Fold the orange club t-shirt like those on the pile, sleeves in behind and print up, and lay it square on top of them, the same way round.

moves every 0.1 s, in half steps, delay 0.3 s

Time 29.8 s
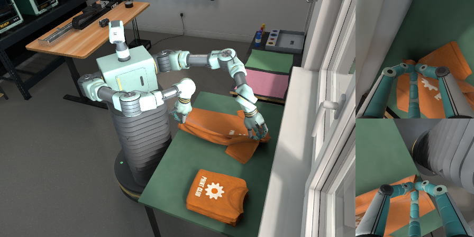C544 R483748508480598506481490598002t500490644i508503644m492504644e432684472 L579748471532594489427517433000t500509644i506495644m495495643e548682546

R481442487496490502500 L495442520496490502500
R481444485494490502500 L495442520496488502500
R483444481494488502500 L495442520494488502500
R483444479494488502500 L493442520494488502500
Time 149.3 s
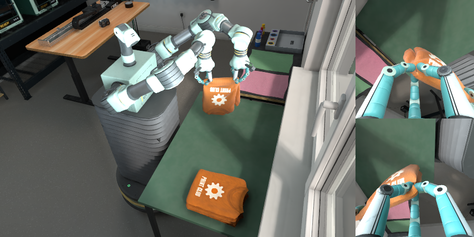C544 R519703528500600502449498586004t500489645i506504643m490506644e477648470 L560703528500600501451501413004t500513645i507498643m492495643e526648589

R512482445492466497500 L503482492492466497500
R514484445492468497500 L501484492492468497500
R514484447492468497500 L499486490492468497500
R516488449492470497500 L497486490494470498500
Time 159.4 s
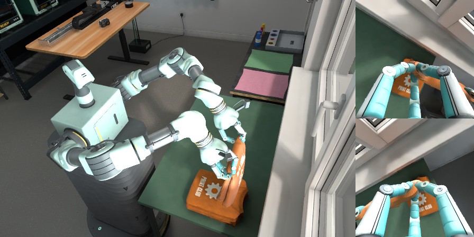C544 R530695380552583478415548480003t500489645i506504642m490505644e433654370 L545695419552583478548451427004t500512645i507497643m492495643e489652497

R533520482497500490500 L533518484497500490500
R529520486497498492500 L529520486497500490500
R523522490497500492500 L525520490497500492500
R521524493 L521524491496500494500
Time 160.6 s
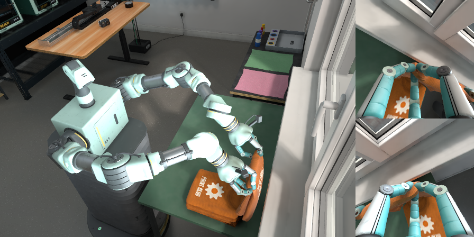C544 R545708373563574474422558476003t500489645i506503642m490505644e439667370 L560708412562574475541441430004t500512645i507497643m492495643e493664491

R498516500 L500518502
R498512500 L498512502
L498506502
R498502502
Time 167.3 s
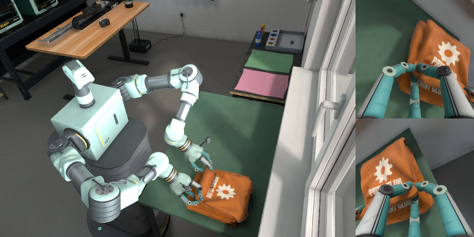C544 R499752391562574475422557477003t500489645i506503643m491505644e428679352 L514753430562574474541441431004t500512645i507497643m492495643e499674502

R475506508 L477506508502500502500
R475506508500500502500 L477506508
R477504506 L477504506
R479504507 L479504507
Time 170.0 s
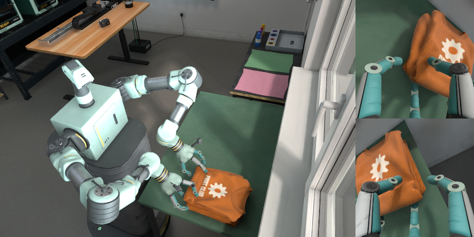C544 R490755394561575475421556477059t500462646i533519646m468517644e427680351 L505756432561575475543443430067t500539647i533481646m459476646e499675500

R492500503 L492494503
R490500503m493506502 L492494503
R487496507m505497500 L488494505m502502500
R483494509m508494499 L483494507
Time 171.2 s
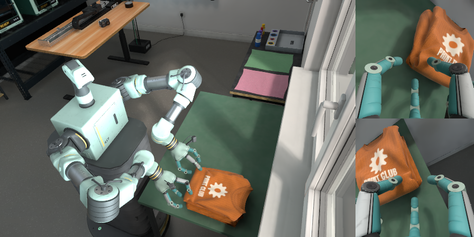C544 R483754396561575475421556477061t500462646i533519646m466519647e427678352 L499754435561575475543442430061t500538647i533481646m467481646e498672497

R490474503503500508500 L493476516498516504500
R488470503505500512500 L493472520496520506500
R486464503505500512500 L496468522495524508500
R486458503505500512500 L502466526493528508500
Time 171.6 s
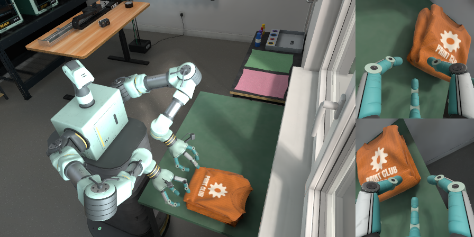C544 R481751397559577476419555478060t500462646i533519646m467519647e426676351 L497751437558576471539443428061t500538647i533481646m467481646e498671501

R488454503503500512500 L512464529493530508500
R490452503503500510500 L520466529495532508500
R492452503503500510500 L528468528495532508500e488500611
R494452502503500508500 L536472527493530510500
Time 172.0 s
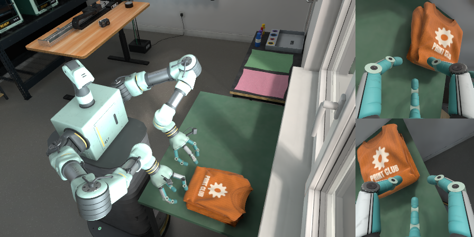C544 R478745397553582479415549479060t500462646i533519646m467519647e422671350 L496746440550577461531442424061t500538647i533481646m467481646e499669515

R498452500503500508500 L542476525493530510500
R500450498503500508500 L548478524493530510500
R502450500503500508500 L551480520493532508500
R504448498503500508500 L553484518493532508500
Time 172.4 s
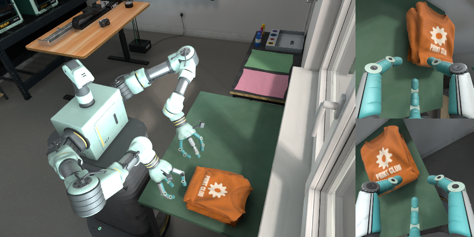C544 R477736397547586481412544480060t500462646i533519646m467519647e418664350 L503741445535578449517441421060t500538647i533481646m467481646e496669540

R504450498503500508500 L553488512493530508500
R502450498503500508500 L554490508494528506500
R502450498503500508500e489470509 L552494504496526506500
R502450498502500506500 L550498502496526506500
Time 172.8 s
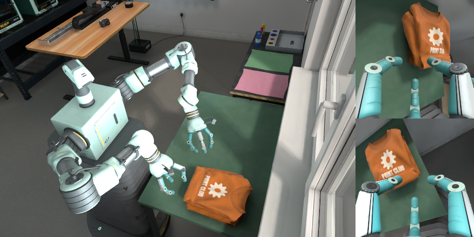C544 R478727397542589483410539481060t500462646i533519646m467519647e415660350 L512738448520578440505438421060t500538647i533481646m467481646e493670550

R502450500502500506500 L548500497496526506500
R500452500502500506500 L547504493494526506500
R502450500504500506500 L545506489496526506500
R500450498 L543508487495526508500
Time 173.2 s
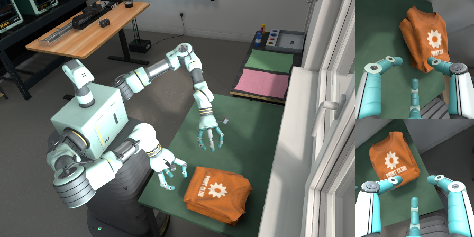C544 R479720397539591484408536482060t500462646i533519646m467519647e414655351 L520738449509577436496436423060t500538647i533481646m467481646e494673551

R500452498502500506500 L543508485496526506500
R498452498502500506500 L543510483494526506500
R500454500502500506500 L541512483494524506500
R500456500502500504500 L537512483496522506500
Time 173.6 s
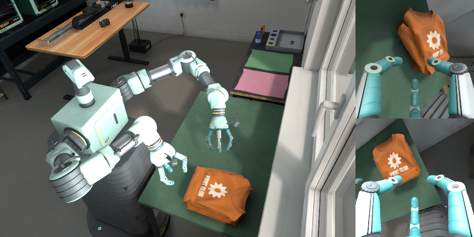C544 R479711397535592486407533482060t500462646i533519646m467519647e412651353 L529739447495575434488434426060t500538647i533481646m467481646e497682547

R498462500502500504500 L533510484496520504500
R498468500 L527508486496516502500
R498474498502500502500 L521506489498512502500
R498480500 L515504493498510502500
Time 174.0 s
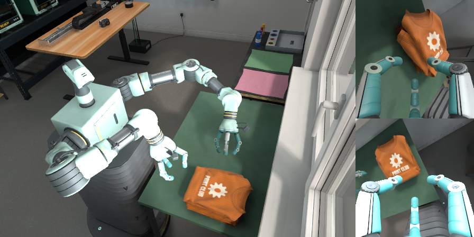C544 R479703397532594487406529482060t500462646i533519646m467519647e410646355 L537742443481572433479431431060t500538647i533481646m467481646e501690535

R498484500 L508500495
hold
hold
hold
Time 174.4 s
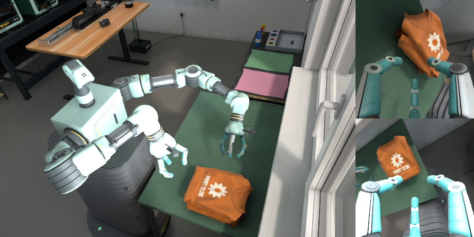C544 R479700397531594488406528483060t500462646i533519646m467519647e410645356 L540743442475571434475429434060t500538647i533481646m467481646e502692529

hold
hold
R498500498
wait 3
L498502500t500504500i504498500m496498500
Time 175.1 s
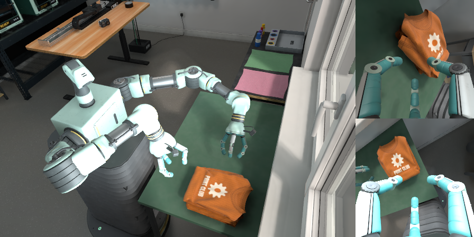C544 R480699397531594488406528483060t500462646i533519646m467519647e410645356 L541743442475570434475429434060t500538647i533481646m467481646e503693528

L500508500498500502500t500505500m496497500
L502516498496502502500
L502522496494502504500i502499500
L502528494492500503500
L504532494490500503500
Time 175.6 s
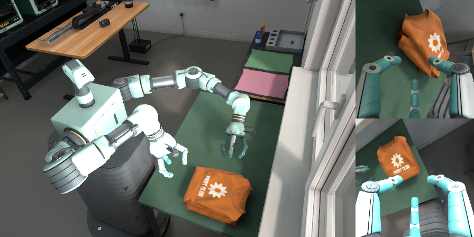C544 R480699396531594488406528483060t500462646i533519646m467519647e410645356 L541744442475570433476428435067t500542647i536479646m464479646e503693527

L503534492490500503500
L501532490490500503500
L499532488492500501500
L495530486492500501500
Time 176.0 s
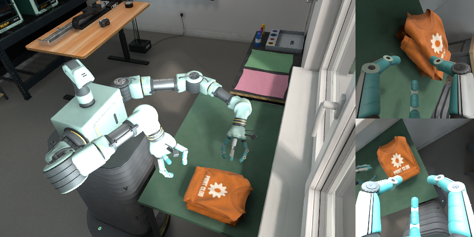C544 R480699396531594488406528483060t500462646i533519646m467519647e410645356 L542750440473566430477425439070t500543647i537479646m463478646e503699525

L493528483492500501500
L491526483492500503500
L491524483
L489520483496500502500
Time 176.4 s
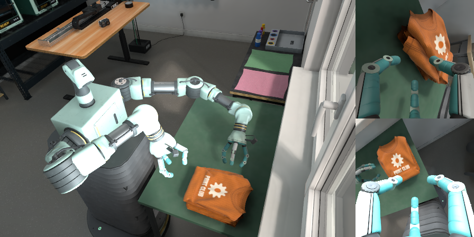C544 R480699396531594488406528483060t500462646i533519646m467519647e410645356 L542756438471561426478421443070t500543647i537479646m463478646e503705523

L489516485496500500500
L491510489
L493504491
L494498494
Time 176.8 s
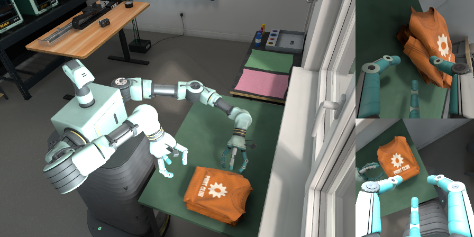C544 R480699396531594488406528483060t500462646i533519646m467519647e410645356 L541761435470558424479419446070t500543647i537479646m463478646e502710520

L493496491500500500500
L491494489
L491494485
L491492485
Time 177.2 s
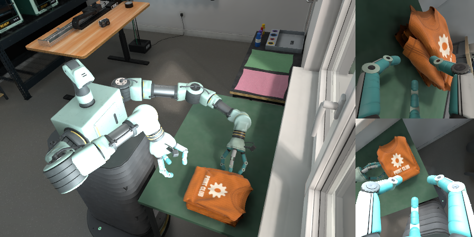C544 R480699396531594488406528483060t500462646i533519646m467519647e410645356 L541762433470557424479418447070t500543647i537479646m463478646e502711519

L491490485
L491488485
L491486487
L491486487
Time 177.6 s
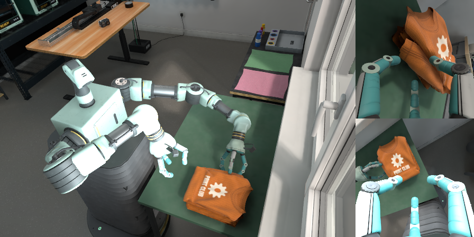C544 R480699396531594488406528483060t500462646i533519646m467519647e410645356 L540761431470557424479418447070t500543647i537479646m463478646e502711518

L491484489
L491484487
L493482489
L493482487
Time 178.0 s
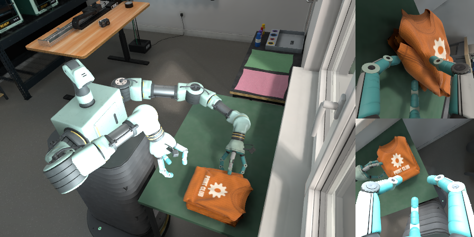C544 R480699396531594488406528483060t500462646i533519646m467519647e410645356 L538759428470557424479418447070t500543647i537479646m463478646e502710517

L491484487
L491486487e501490484
L491488487
L491488485
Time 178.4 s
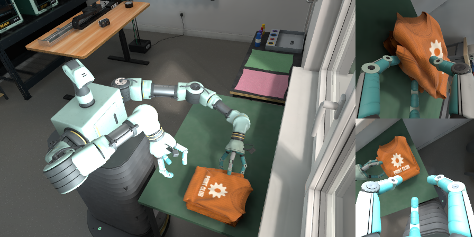C544 R480699396531594488406528483060t500462646i533519646m467519647e410645356 L538757426470557424479418446070t500543647i537478646m463478646e503709516

L489490485
L491492487
L493494489
L495494492
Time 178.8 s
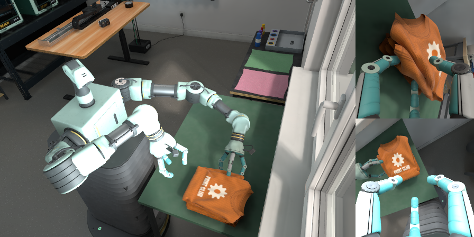C544 R480699396531594488406528483060t500462646i533519646m467519647e410645356 L537755423470557424479418446070t500543647i538478646m463478646e503707515

hold
hold
hold
Lm499501500
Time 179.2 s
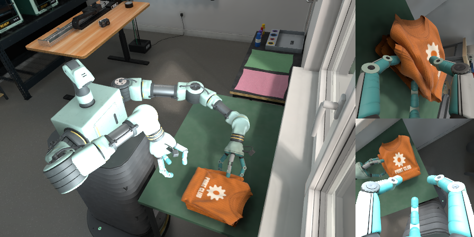C544 R480699396531594488406528483060t500462646i533519646m467519647e410645356 L536755421470557424479418446070t500543647i538478646m463478646e503706514

hold
L494498500m499501501
hold
hold
hold
hold
hold
Lm500499500
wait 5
Li499500500m500499499
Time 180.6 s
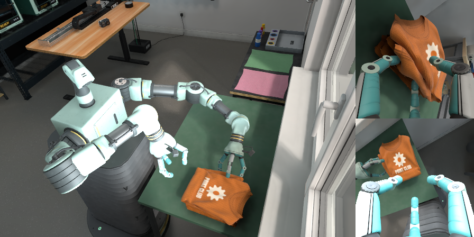C544 R480699396531594488406528483060t500462646i533519646m467519647e410645356 L536755421470557424479418446070t500543647i537478646m463478647e503706514

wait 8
R498500496502498500500t500497501i503501500m497501500 Lm500500501
R501504492502496498500t500495501i504502500m496502500 L498498504
R505510488504492498500 L498498506
R507514484504490496500t500498500 L499498508
R511518481506486494500 L499498510
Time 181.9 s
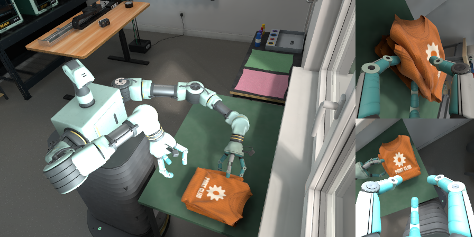C544 R480699396531594488406528482061t500461646i534519646m467519647e409645356 L536755421470557424479418447070t500543647i537478646m463478646e503706514

R512520477508484495500 L501500510
R514524473509480493500 L501500512
R518528469511478493500 L501500514
R521532465511476491500 L503498516
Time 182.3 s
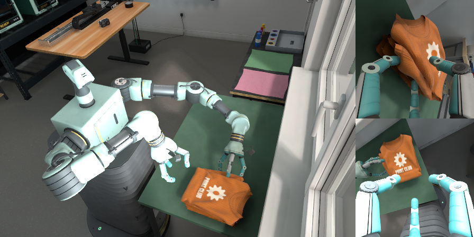C544 R481702394533594492407531478069t500457647i537521646m463521647e408649352 L536755422470557424479418447070t500543647i537478646m463478647e503706515

R523532464513476491500 L503498516
R523532464513476491500 L503496516
R523534466513476491500 L501494514
R523534466511476491500 L501490512502500500500
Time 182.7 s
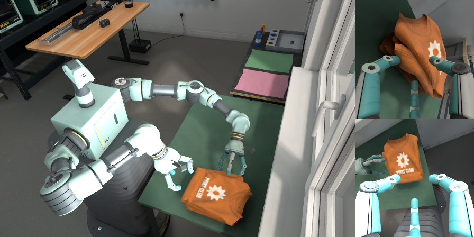C544 R485708388538592504413537466069t500457647i537521646m463521647e405660344 L537755425470557424479418447070t500543647i537478646m463478647e503707516

R524534468511476491500 L499486510504500498500
R527534466511474489500 L500484506506500496500
R527536466513474489500 L498482504508500497500
R526536468513476491500 L496482500508500497500
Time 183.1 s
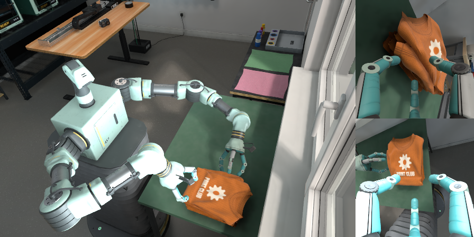C544 R489714382541590516420543458069t500457647i537521646m463521647e403667340 L538755427470558424479418446070t500543647i537478646m463478647e503706517

R528536468513476491500 L494480496508500497500
R528538470511476491500 L492482493506500496500
R530538472511476491500 L493484491506500498500
R530538474511476491500 L493486489506500498500
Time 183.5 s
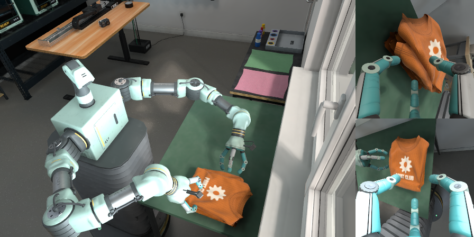C544 R495720376542586529431551450069t500457647i537521646m463521647e403676337 L538753428471561427478421443070t500543647i537478646m463478647e503703518

R532538474513476491500 L491490489
R532540476513476491500 L493492489504500498500
R531542480511474491500 L491496487
R529542484511474491500 L491500487502500498500
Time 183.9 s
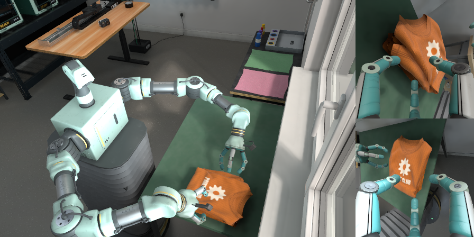C544 R501728371541580543443560443069t500457647i537521646m463521647e407687337 L538750426472565429477424439070t500543647i537478646m463478647e503699516

R529542486511476491500 L491504489
R527542490511476491500 L493506491
R527542492511476491500 L494508494
R524544498511478491500 L496510496
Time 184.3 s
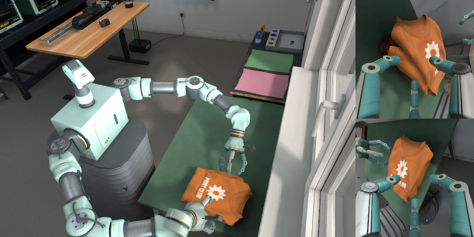C544 R507736367537575555455567440069t500457647i537521646m463521647e415694340 L537750423473567431476426438070t500543647i537478646m463478647e503699514

R522544502509482493500 L496510498
R518540507506486494500 L496510500
R514534507504488494500 L494510500
R509530509502490496500 L496508502
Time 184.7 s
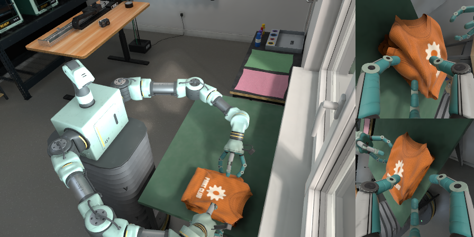C544 R511743365533569564466572440069t500457647i537521646m463521647e423699346 L536752422473567431476426438070t500543647i537478646m463478647e503700513

R505524508502492496500 L496508502
R501518510502494498500
R497512510e546516559 L496504502
R495506510e529510540
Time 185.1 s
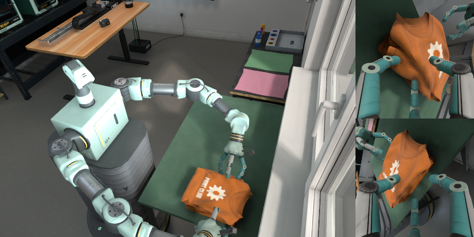C544 R515750366530565570474576440069t500457647i537521646m463521647e433704355 L536754421473567431476426438070t500543647i537478646m463478647e503701513

Re513506519
R492496505500500498500
hold
Lm499500499
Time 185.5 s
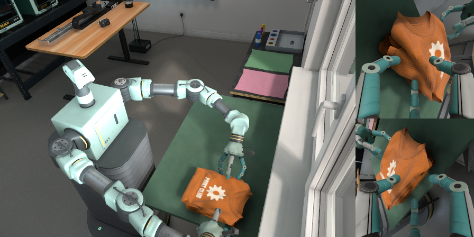C544 R516754367528564571476577440069t500457647i537521646m463521647e441707364 L536755422473567431476426438070t500543647i537478646m463479647e503702513

hold
hold
Lm499499500
hold
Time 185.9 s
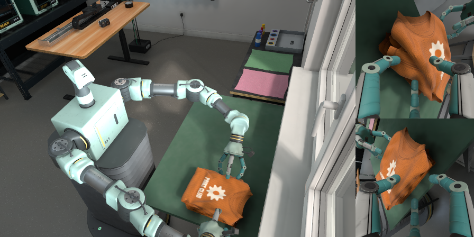C544 R516754367528564571477577440069t500457647i537521646m463521647e441707365 L536755422473567431476426438070t500543647i537478646m463479646e503702513

hold
R491496507 Lm500499501
R493496510
R493496512e498502498 L498500502
R493498514e495502490
R493500514500502500500e486500477 L496502502
R495500516e480500476
R495498518
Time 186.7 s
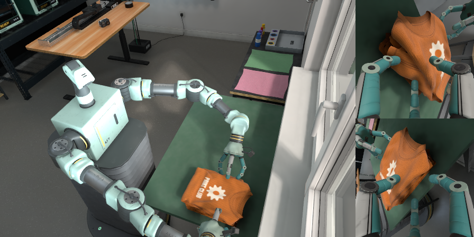C544 R517754367528564571477577440069t500457647i537521646m463521647e441707365 L536755422473567431476426438070t500543647i537478646m463478647e503702513

R497496518500502500500
R497498518500504500500
R497498518 Lm499498500
R497498518
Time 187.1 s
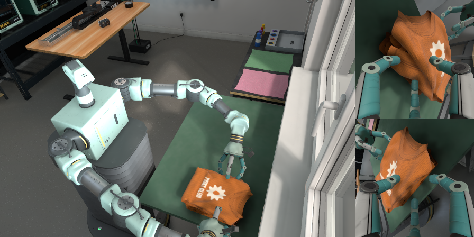C544 R517754369529564571476577440069t500457647i537521646m463521647e437706360 L536756422473567431476426438069t500543647i537478646m463479646e503702513

R499498516 Lm498498501
R499496516
R499496516
R499496516
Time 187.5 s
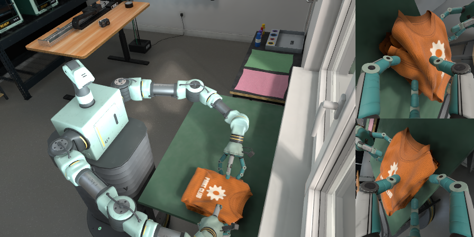C544 R517754372530564571475577441069t500457647i537521646m463521647e434706356 L536756422473567431476426438069t500543647i537478646m463479646e503702513

R499496516
R499496516
R501496516
R501496518
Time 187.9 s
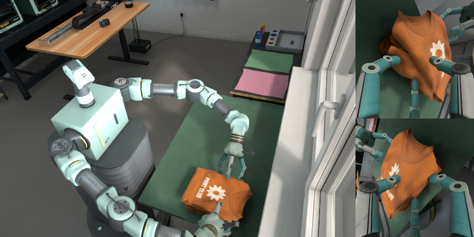C544 R518754374530564571475577441069t500457647i537521646m463521647e434706356 L536756422473567431476426438070t500543647i537478646m463479647e503702513

R501496520 Li501500500m501502499
R499498520 Li501501500
R499498520i499498501
Lm501502500
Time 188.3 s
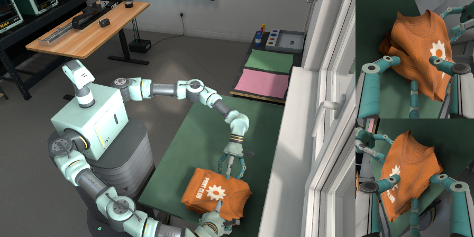C544 R519754375530564570475577441070t500457647i538523646m463521647e434706356 L536756422473567431476426438072t500543647i536478646m461476647e503702513

R497500516i499497501 Li501503501m501502500
Ri498496501
R495500514i498495501 Li501504501m501502500
R495500514 Li501505500m501502500
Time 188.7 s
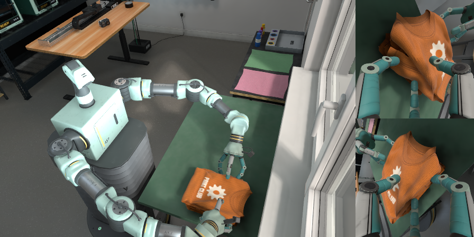C544 R520754377531565570475576441071t500457647i538524647m463521647e434706356 L536756422473567431476426437071t500543647i537476646m462477647e503702513

Ri498494500
Li500506500
hold
Ri498495500
Ri500501500 Lm500499500
